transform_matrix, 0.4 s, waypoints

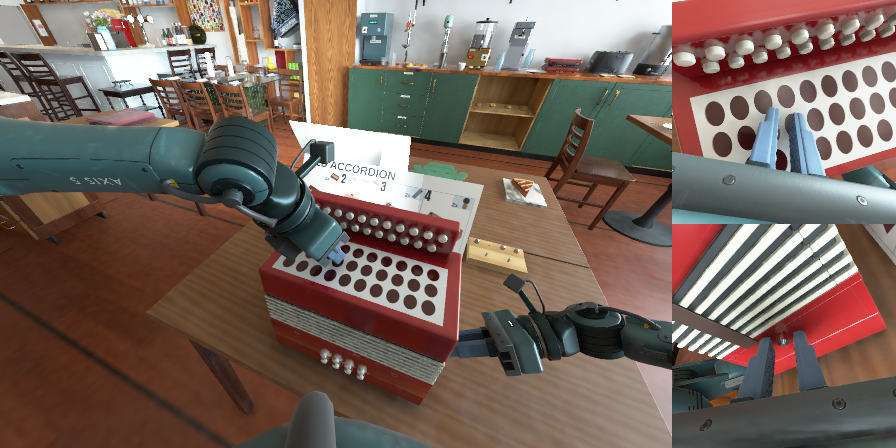R 313 -214 83, 17 89 -43, 78 -39 -49, 20. L 394 -21 246, 31 -41 -86, -80 -60 -1, 13. Base. Head -4 38. Camera 114 -6 521, 78 -6 -62, -7 -100 0
right matrix: 0.601 0.782 0.165 0.313 0.259 -0.386 0.885 -0.214 0.756 -0.489 -0.435 0.083; gripper: 0.020
left matrix: 0.515 -0.798 0.314 0.394 -0.687 -0.603 -0.406 -0.021 0.513 -0.006 -0.858 0.246; gripper: 0.013
base: 0.000 0.000 0.000
head: -0.073 0.666

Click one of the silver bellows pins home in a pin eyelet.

right matrix: 0.593 0.794 0.132 0.305 0.306 -0.375 0.875 -0.235 0.744 -0.479 -0.466 0.083
left matrix: 0.519 -0.797 0.309 0.395 -0.693 -0.604 -0.394 -0.020 0.501 -0.010 -0.866 0.257; gripper: 0.012
